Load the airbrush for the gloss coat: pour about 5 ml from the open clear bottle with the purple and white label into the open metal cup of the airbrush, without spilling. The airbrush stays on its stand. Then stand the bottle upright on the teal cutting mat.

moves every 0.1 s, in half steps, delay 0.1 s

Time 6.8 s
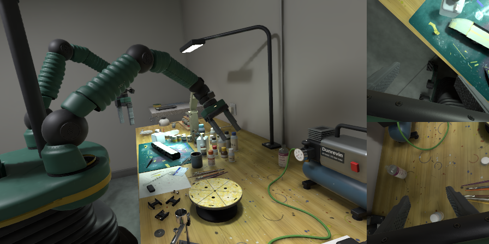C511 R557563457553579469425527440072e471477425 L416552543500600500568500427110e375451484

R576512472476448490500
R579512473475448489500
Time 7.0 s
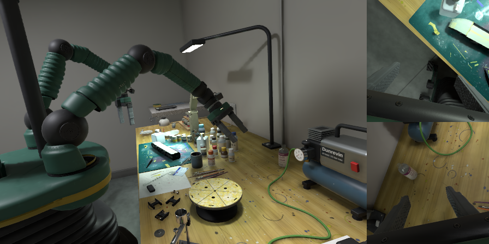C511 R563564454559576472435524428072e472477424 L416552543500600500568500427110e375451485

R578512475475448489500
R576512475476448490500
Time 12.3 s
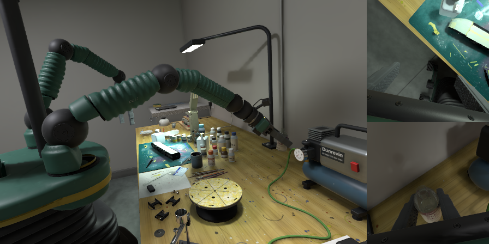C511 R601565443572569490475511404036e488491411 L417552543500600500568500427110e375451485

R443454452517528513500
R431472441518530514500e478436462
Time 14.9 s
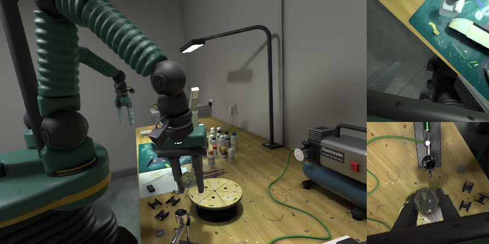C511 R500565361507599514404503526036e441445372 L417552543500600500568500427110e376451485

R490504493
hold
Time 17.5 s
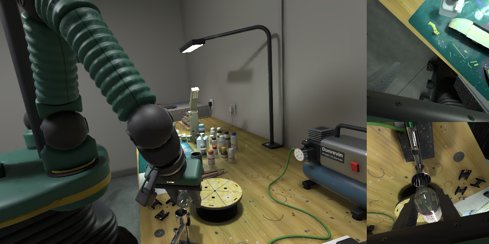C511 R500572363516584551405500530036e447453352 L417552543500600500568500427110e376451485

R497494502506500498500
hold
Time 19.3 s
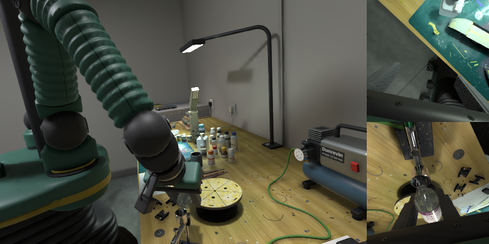C511 R500572363517582554405500530036e446454350 L417552543500600500568500427110e376451485

hold
hold
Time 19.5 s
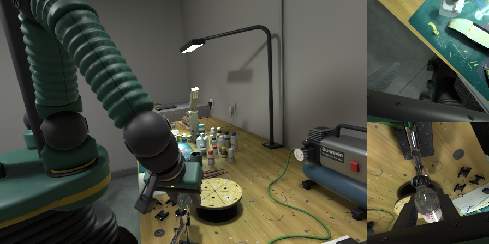C511 R500572363517582554405500530036e446454350 L417552543500600500568500427110e376451485

hold
hold
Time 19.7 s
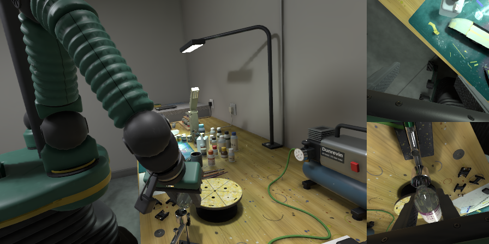C511 R500572363517582554405500530036e446454350 L417552543500600500568500427110e376451485

hold
hold
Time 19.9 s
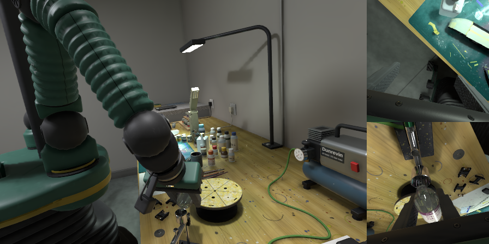C511 R500572363517582554405500530036e446454350 L417552543500600500568500427110e376451485

hold
hold
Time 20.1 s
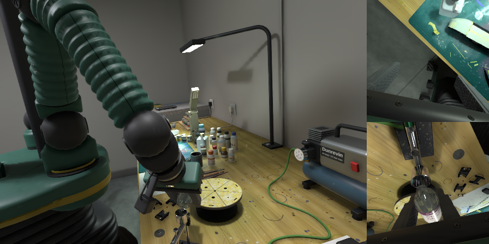C511 R500572363517582554405500530036e446454350 L417552543500600500568500427110e376451485

hold
hold
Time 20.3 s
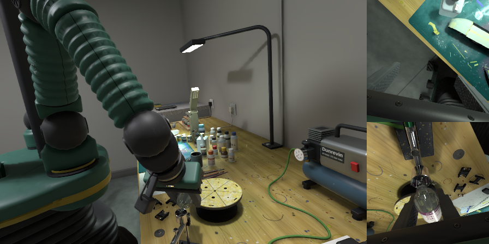C511 R500572363517582554405500530036e446454350 L417552543500600500568500427110e376451485

hold
hold
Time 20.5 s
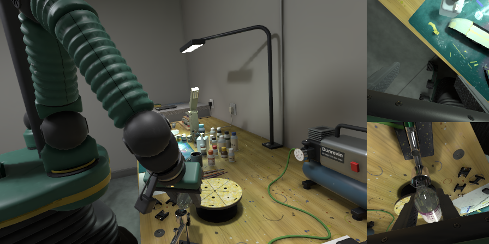C511 R500572363517582554405500530036e446454350 L417552543500600500568500427110e376451485

R498500497490500503500
R496504495477500506500
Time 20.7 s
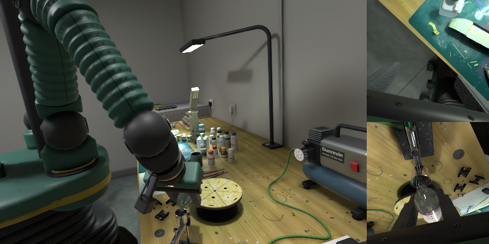C511 R500572363517583554405500530036e446453351 L417552543500600500568500427110e376451485

R495502496473500510500
R495500496474500509500
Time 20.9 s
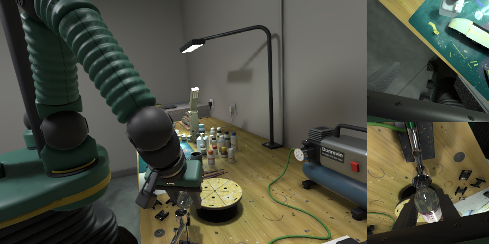C511 R499573363514588546405500530036e447451356 L417552543500600500568500427110e376451485

R496498495484500504500
hold
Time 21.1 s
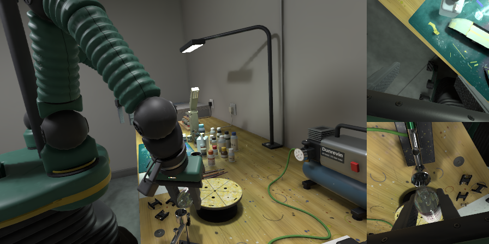C511 R499573362511592537405500530036e446450359 L417552543500600500568500427110e376451485

R497496500
hold
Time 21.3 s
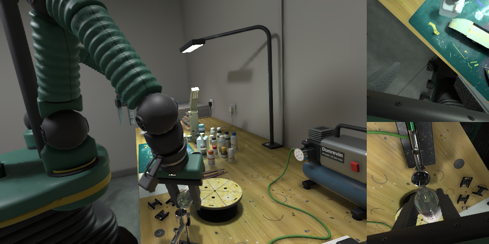C511 R499573362511592537405500530036e446450359 L417552543500600500568500427110e376451485

hold
hold
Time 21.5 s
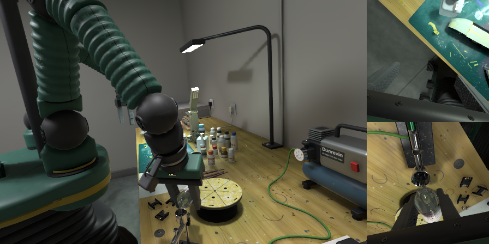C511 R499573362511592537405500530036e446450359 L417552543500600500568500427110e376451485

hold
hold
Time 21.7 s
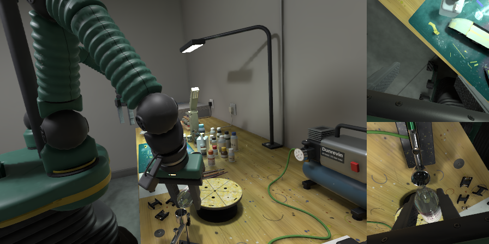C511 R499573362511592537405500530036e446450359 L417552543500600500568500427110e376451485

hold
hold
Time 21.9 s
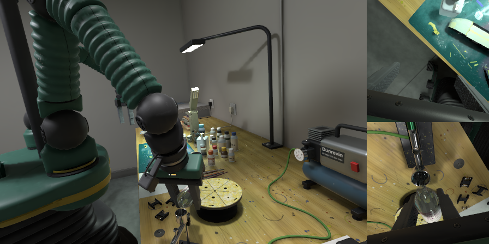C511 R499573362511592537405500530036e446450359 L417552543500600500568500427110e376451485

hold
hold
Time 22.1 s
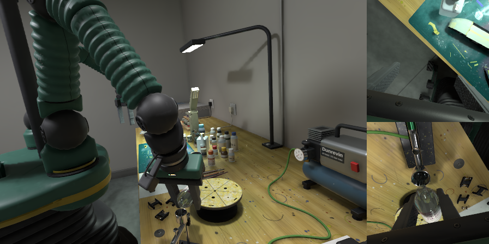C511 R499573362511592537405500530036e446450359 L417552543500600500568500427110e376451485

hold
hold
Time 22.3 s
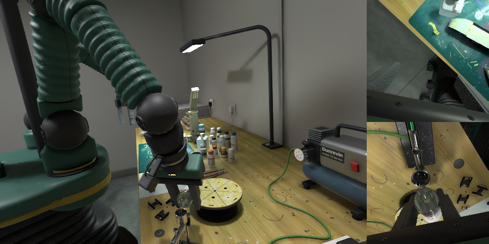C511 R499573362511592537405500530036e446450359 L417552543500600500568500427110e376451485

hold
R497488502500504503500
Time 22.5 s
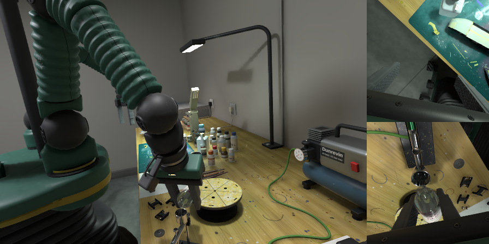C511 R499573362511592537405500530036e446450359 L417552543500600500568500427110e376451485

R495476504499508508500
R493464507497514512500
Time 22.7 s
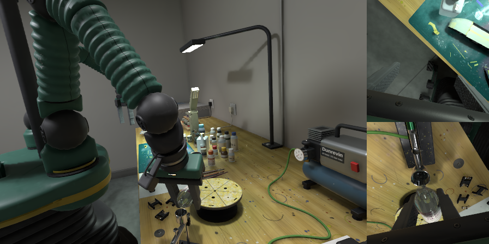C511 R499571362510593536406497533036e446449361 L417552543500600500568500427110e376451485

R493456510496518515500
R491452514495524521500
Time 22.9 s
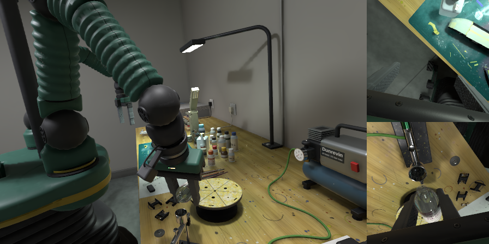C511 R499568363508594534408494538036e444448365 L417552543500600500568500427110e376451485

R488450521495526524500
R486456535496528525500
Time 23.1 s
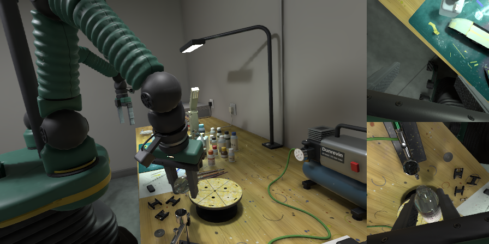C511 R498563365504595532412488546036e442446369 L417552543500600500568500427110e376451485

R482466550496528525500
R477480564496528525500
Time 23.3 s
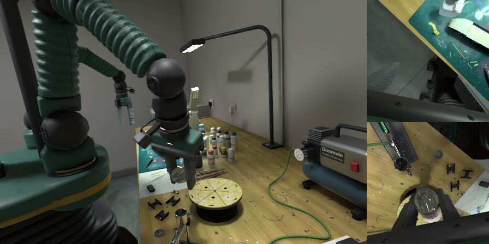C511 R496559371497595530421479558036e440445372 L417552543500600500568500427110e376451485

R473490576496528525500
R472496584496530525500
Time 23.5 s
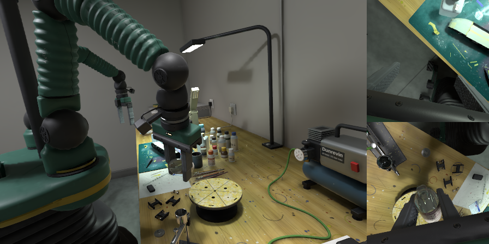C511 R493558379491595528430474566036e439445375 L417552543500600500568500427110e376451485

R472498587496530525500
R472498587495528524500
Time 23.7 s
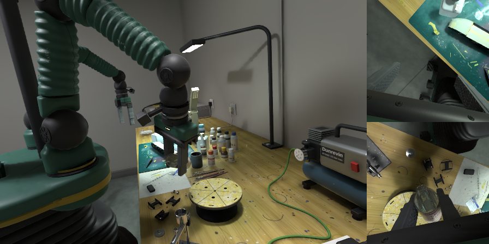C511 R491558388485595528440469574036e439445377 L417552543500600500568500427110e376451485

R470498588496528525500
R470498588496530525500
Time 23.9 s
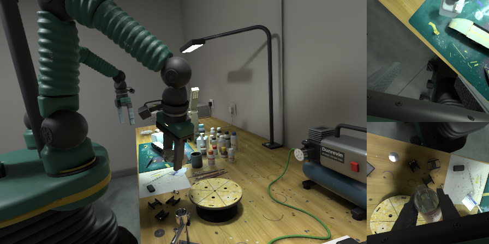C511 R488558395481594527448467579036e440445379 L417552543500600500568500427110e376451485

R472498587496530525500
R472496587496530525500
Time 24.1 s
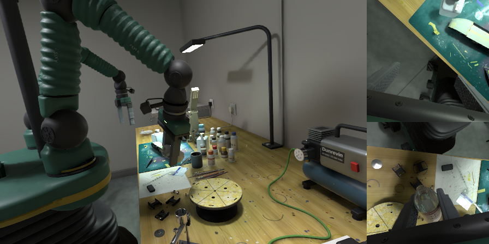C511 R485558405475593527460464585036e442445380 L417552543500600500568500427110e376451485

R473496589496530525500
R474496588496530525500
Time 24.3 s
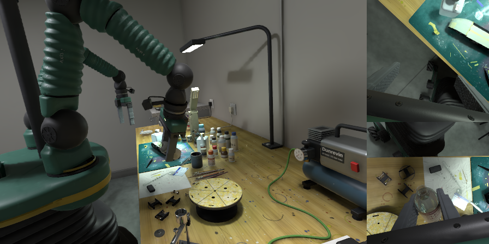C511 R482558416468590529476463590036e445446382 L417552543500600500568500427110e376451485

R474498588498528524500
R473498589498528524500
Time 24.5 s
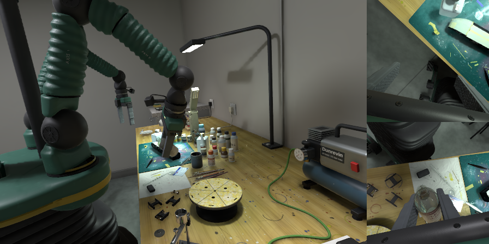C511 R480558423464589530486463592036e449447383 L417552543500600500568500427110e376451485

R473496589496530525500
R473496589495530524500
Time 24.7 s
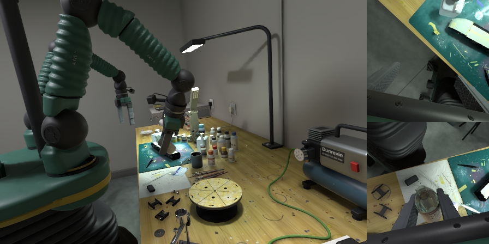C511 R476558435459585533502465594036e452449385 L417552543500600500568500427110e376451485

R476496589496530522500e536516516
R476496589498530524500e538520515
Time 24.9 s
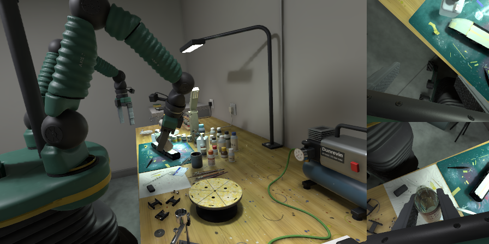C511 R474558443456583535512467594036e456450387 L417552543500600500568500427110e376451485

R476496589496530525500
R476496589496530525500
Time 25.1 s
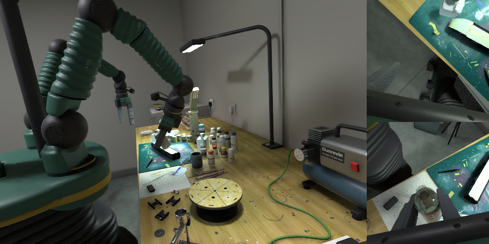C511 R471558455451578539528472592036e459452390 L417552543500600500568500427110e376451485

R477496591498530524500
R477496591496532522500
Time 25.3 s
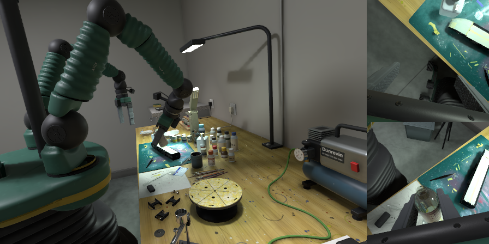C511 R468558465449574543540477589036e463455393 L417552543500600500568500427110e376451485

R477498588496532522500
R480506581496530522500
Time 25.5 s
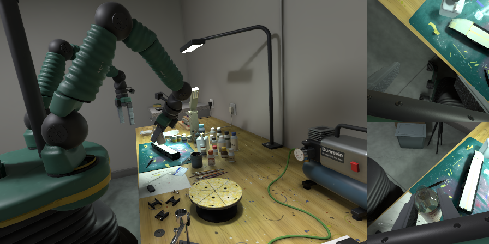C511 R465558474447571547552483584036e465457396 L417552543500600500568500427110e376451485

R484520573496528522500
R489544557497524520500
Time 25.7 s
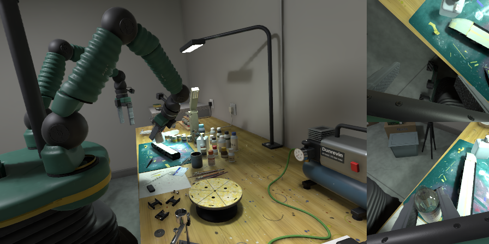C511 R464559481447568550559488580036e468460400 L416552543500600500568500427110e376451485

R493564542499522516500
R496580525499518513500
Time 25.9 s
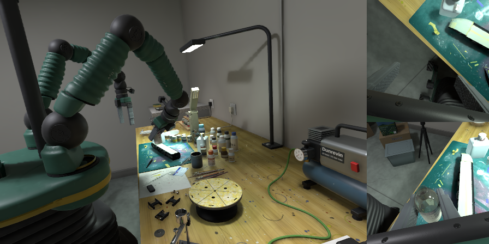C511 R462567487446564554567495574036e474466403 L416552543500600500568500427110e376451485

R499584513500516510500
R502574506499512506500
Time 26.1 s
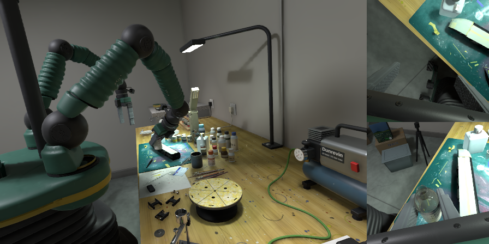C511 R461576489446562556571498570036e480473405 L416552543500600500568500427110e375451485

R501558502498508504500
R500542500
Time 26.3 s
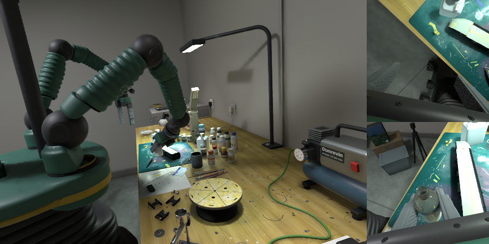C511 R462583490446562558573500568036e483478406 L417552543500600500568500427110e375451485

R500528497
R500512497
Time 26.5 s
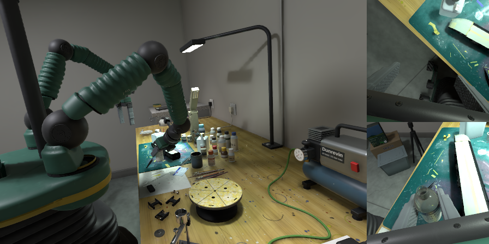C511 R462586490446561558573500568036e485481407 L417552543500600500568500427110e375451485

hold
hold
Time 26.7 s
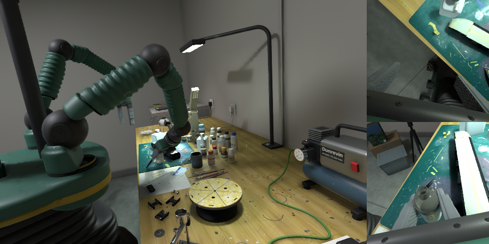C511 R462587490446562558573500568036e485481407 L417552543500600500568500427110e375451485

hold
hold
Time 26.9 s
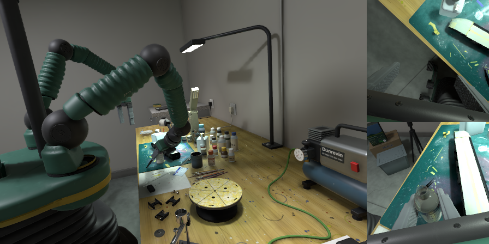C511 R462587490447562558573500568036e485481407 L416552543500600500568500427110e375451485

hold
R500498497
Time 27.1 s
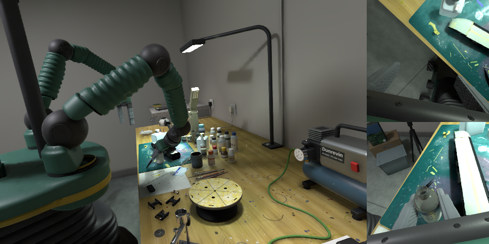C511 R462587490447562558573500568036e485481407 L417552543500600500568500427110e376451485

hold
hold
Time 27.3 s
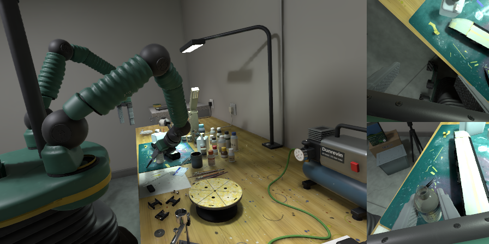C511 R462587490447562558573500568036e485481407 L416552543500600500568500427110e376451485

R499496498
hold
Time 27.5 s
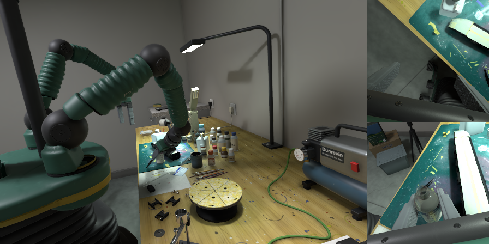C511 R462587490447562558573500568036e485481407 L417552543500600500568500427110e376451485

hold
R499500498
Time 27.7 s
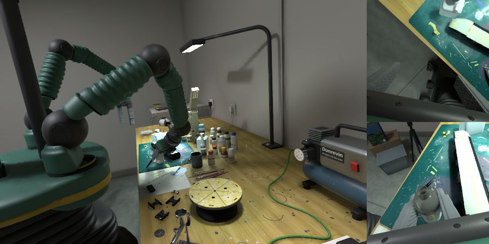C511 R462587490447562558573500568036e485481407 L416552543500600500568500427110e376451485

R499504498
R499506498
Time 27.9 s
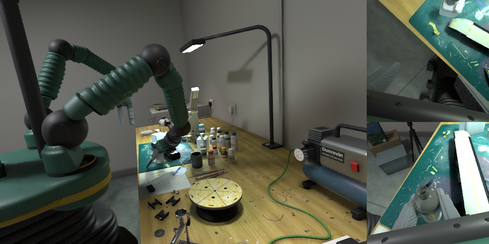C511 R462588490447562558573500568036e485481407 L416552543500600500568500427110e376451485

R499506498
R499504498
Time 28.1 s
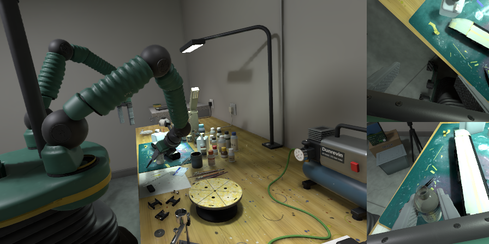C511 R462588490447562558573500568036e486482407 L417552543500600500568500427110e376451485

R499496498
hold
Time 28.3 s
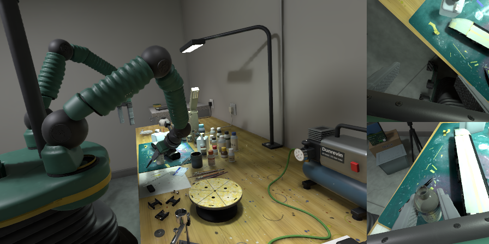C511 R462589489447562558573500568036e486482407 L416552543500600500568500427110e376451485

hold
hold
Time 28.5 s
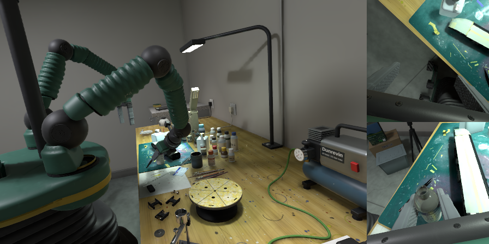C511 R462589490447562558573500568036e486482407 L417552543500600500568500427110e376451485

hold
hold
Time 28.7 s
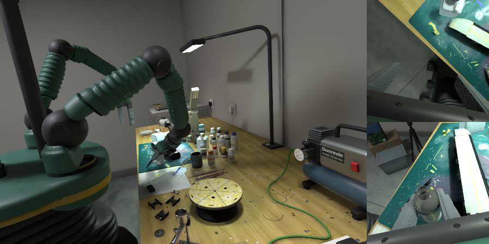C511 R462589490447562558573500568036e486482407 L416552543500600500568500427110e376451485

R499498498500500500528
R497498500
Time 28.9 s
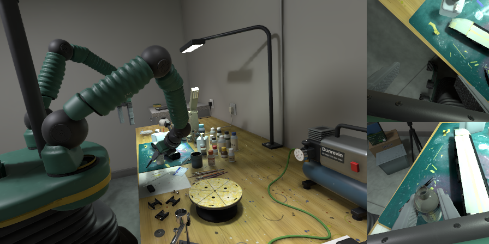C511 R462589490447562558573500568037e486482407 L416552543500600500568500427110e376451485

hold
hold
